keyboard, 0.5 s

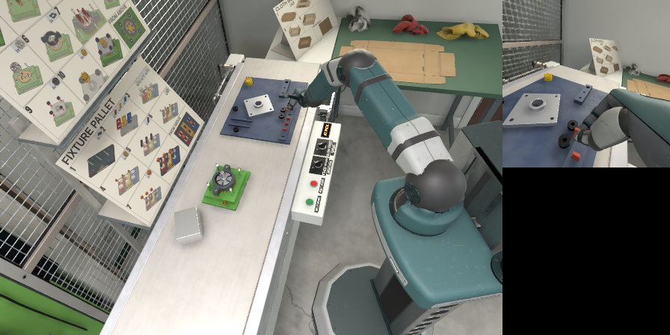R 41 995 1065, -50 85 14, 26 0 97, 0, tips 15 39 124, 16 54 126, 7 44 65. Base. Camera 1077, -10 79 60, 99 12 0

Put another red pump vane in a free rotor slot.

> a62 r53 s84 q8 middle 0 1 0
